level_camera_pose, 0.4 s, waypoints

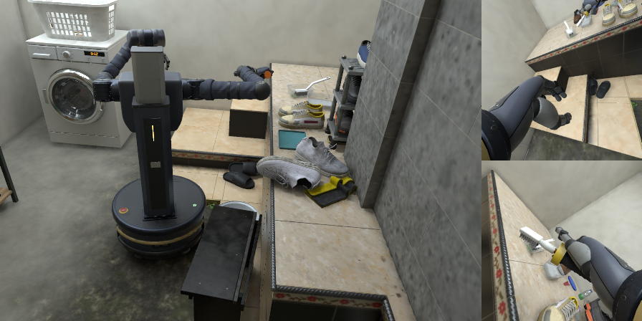R 212 726 2109, 65 73 21, 45 -59 67, 0, tips 65 96 79, 22 51 88, 5 47 83, -12 44 78, -29 46 70. L -444 708 2178, 19 98 -7, -88 14 -44, 34, tips 15 -22 124, 24 -71 126, 7 -71 125, -10 -40 66, -21 -39 60. Base. Camera 1564, 3 53 85, 100 -6 0
R553681777565573521545441567000t500500500i500500500m500500500r500500500l500500500 L389677795519598493412514456034t500500500i500500500m500500500r500500500l500500500 B500500500

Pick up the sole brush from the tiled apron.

R526681786547585524542455579000t499499501i500498496m500499494r500500496l500500499 Lt500499500r500500499
